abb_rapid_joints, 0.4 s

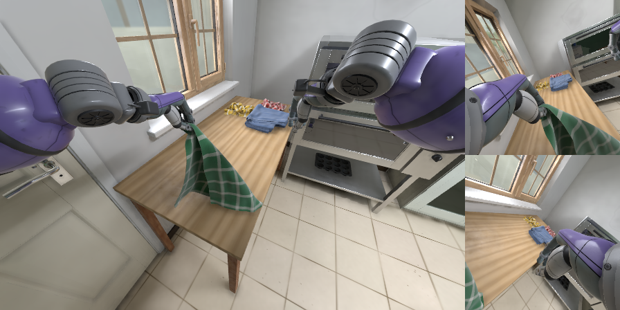R joints 103 52 -62 120 53 -89 61, 529 -170 1162, 19 1 -98, 98 -2 19, 8, tips 15 35 125, 21 58 126, 4 58 125, -13 58 122. L joints 104 60 -72 125 53 -58 64, 522 116 1159, 29 -30 -91, -92 18 -36, 0, tips 14 -46 121, 17 -55 125, 3 -52 123, -12 -49 122. Torso joints 474. Base. Head 0 40. Camera 150 0 1373, 77 0 -64, 0 -100 0
T_ROB_R: MoveAbsJ [102.5,51.9,-62.1,120.0,52.9,-89.1,61.2], vmax, fine, tool0;
T_ROB_R: g_MoveTo 8.1;
T_ROB_R: Set_thumb [14.7,35.1,124.8];
T_ROB_R: Set_index [21.3,58.1,125.8];
T_ROB_R: Set_middle [4.4,58.3,125.4];
T_ROB_R: Set_ring [-12.8,58.4,121.9];
T_ROB_L: MoveAbsJ [104.2,60.4,-71.9,125.2,53.3,-57.8,63.8], vmax, fine, tool0;
T_ROB_L: g_MoveTo 0.0;
T_ROB_L: Set_thumb [13.8,-46.1,121.2];
T_ROB_L: Set_index [17.3,-55.4,125.2];
T_ROB_L: Set_middle [3.1,-52.4,123.5];
T_ROB_L: Set_ring [-12.3,-48.9,121.8];
Set_torso [474.3];
Set_base [0.0,0.0,0.0];
Set_head [0.1,40.0];

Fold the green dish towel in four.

T_ROB_R: MoveAbsJ [100.6,55.0,-62.1,121.7,54.3,-87.5,59.1], vmax, fine, tool0;
T_ROB_R: g_MoveTo 14.0;
T_ROB_R: Set_thumb [14.8,31.8,124.7];
T_ROB_R: Set_index [21.2,62.2,125.8];
T_ROB_R: Set_middle [4.4,62.0,125.4];
T_ROB_R: Set_ring [-12.8,62.7,121.9];
T_ROB_L: MoveAbsJ [113.3,56.7,-70.7,124.9,58.5,-69.9,62.5], vmax, fine, tool0;
T_ROB_L: Set_thumb [18.3,-65.5,111.3];
T_ROB_L: Set_index [20.0,-38.1,117.4];
T_ROB_L: Set_middle [4.1,-47.0,121.0];
T_ROB_L: Set_ring [-12.2,-48.8,121.8];
Set_base [-0.1,-0.1,0.0];
Set_head [0.1,39.9];
